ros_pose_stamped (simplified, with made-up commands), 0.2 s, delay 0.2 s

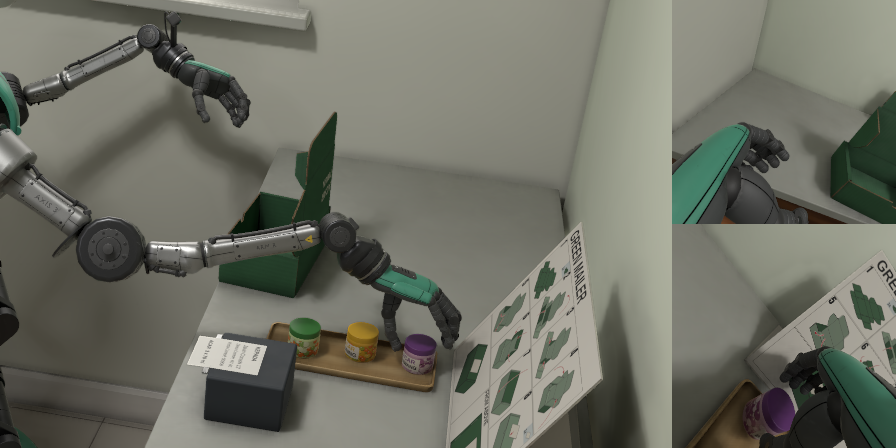R 699 -540 53, 15 -26 -95, 92 -32 23, 61, tips 15 10 124, 21 86 125, 4 86 125, -13 86 122, -28 88 109. L 589 137 155, -3 -83 -56, -100 3 1, 56, tips 15 -12 124, 21 -82 125, 4 -83 125, -13 -83 122, -28 -84 109. Base. Camera -79 -1797 975, 39 80 -45, 92 -38 11
right_pose: {position: {x: 0.6989, y: -0.5400, z: 0.0527}, orientation: {x: 0.812, y: 0.565, z: -0.012, w: 0.150}}
right_gripper: {position: 0.0613}
right_thumb: {thumb_x: 0.0155, thumb_y: 0.0101, thumb_z: 0.1242}
right_index: {index_x: 0.0210, index_y: 0.0864, index_z: 0.1253}
right_middle: {middle_x: 0.0042, middle_y: 0.0864, middle_z: 0.1250}
right_ring: {ring_x: -0.0126, ring_y: 0.0864, ring_z: 0.1216}
right_little: {little_x: -0.0275, little_y: 0.0884, little_z: 0.1095}
left_pose: {position: {x: 0.5886, y: 0.1367, z: 0.1551}, orientation: {x: 0.618, y: -0.631, z: 0.322, w: 0.339}}
left_gripper: {position: 0.0559}
left_thumb: {thumb_x: 0.0152, thumb_y: -0.0115, thumb_z: 0.1245}
left_index: {index_x: 0.0211, index_y: -0.0823, index_z: 0.1252}
left_middle: {middle_x: 0.0039, middle_y: -0.0825, middle_z: 0.1255}
left_ring: {ring_x: -0.0126, ring_y: -0.0829, ring_z: 0.1216}
left_little: {little_x: -0.0279, little_y: -0.0845, little_z: 0.1088}
base: {forward: 0.0000, left: 0.0000, turn_left: 0.000}

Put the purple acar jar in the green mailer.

right_pose: {position: {x: 0.6992, y: -0.5400, z: 0.0392}, orientation: {x: 0.811, y: 0.565, z: -0.011, w: 0.150}}
right_gripper: {position: 0.0622}
right_thumb: {thumb_x: 0.0155, thumb_y: 0.0081, thumb_z: 0.1242}
right_index: {index_x: 0.0210, index_y: 0.0853, index_z: 0.1253}
right_middle: {middle_x: 0.0042, middle_y: 0.0854, middle_z: 0.1250}
right_ring: {ring_x: -0.0126, ring_y: 0.0862, ring_z: 0.1216}
right_little: {little_x: -0.0274, little_y: 0.0892, little_z: 0.1095}
left_pose: {position: {x: 0.5886, y: 0.1367, z: 0.1553}, orientation: {x: 0.618, y: -0.632, z: 0.322, w: 0.339}}
left_gripper: {position: 0.0560}
left_thumb: {thumb_x: 0.0154, thumb_y: -0.0112, thumb_z: 0.1242}
left_index: {index_x: 0.0212, index_y: -0.0829, index_z: 0.1258}
left_ring: {ring_x: -0.0126, ring_y: -0.0827, ring_z: 0.1216}
left_little: {little_x: -0.0279, little_y: -0.0845, little_z: 0.1087}
base: {forward: 0.0001, left: 0.0001, turn_left: 0.000}
